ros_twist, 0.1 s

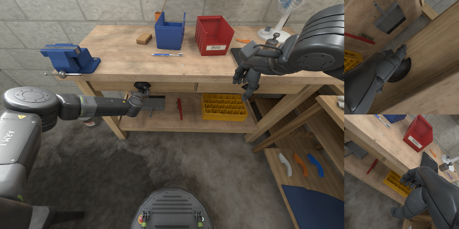R 459 -227 983, 0 0 -100, 100 -1 0, 65, tips 15 7 124, 21 87 125, 4 87 125, -12 87 122, -28 89 109. L 721 188 793, 95 -1 31, -31 0 95, 0, tips 64 -96 79, 23 -80 104, 5 -84 111, -13 -78 106, -22 -32 73. Base. Head 0 46. Camera 143 -1 1272, 59 0 -81, 0 -100 0

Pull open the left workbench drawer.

right_twist: {linear: {x: 0.000, y: 0.000, z: 0.000}, angular: {x: 0.00, y: 0.00, z: 0.00}}
right_gripper: {position: 0.066}
right_thumb: {thumb_x: 0.000, thumb_y: 0.000, thumb_z: 0.000}
right_index: {index_x: 0.000, index_y: 0.000, index_z: 0.000}
right_middle: {middle_x: 0.000, middle_y: 0.000, middle_z: 0.000}
right_ring: {ring_x: 0.000, ring_y: 0.000, ring_z: 0.000}
right_little: {little_x: 0.000, little_y: 0.000, little_z: 0.000}
left_twist: {linear: {x: 0.000, y: 0.001, z: 0.027}, angular: {x: 0.00, y: 0.00, z: 0.00}}
left_gripper: {position: 0.000}
left_thumb: {thumb_x: 0.000, thumb_y: 0.000, thumb_z: 0.000}
left_index: {index_x: 0.000, index_y: 0.000, index_z: 0.000}
left_middle: {middle_x: 0.000, middle_y: 0.000, middle_z: 0.000}
left_ring: {ring_x: 0.000, ring_y: 0.000, ring_z: 0.000}
left_little: {little_x: 0.000, little_y: 0.000, little_z: 0.000}
cmd_vel: {linear: {x: 0.000, y: 0.000}, angular: {z: 0.00}}
head: {pan: 0.00, tilt: 0.00}
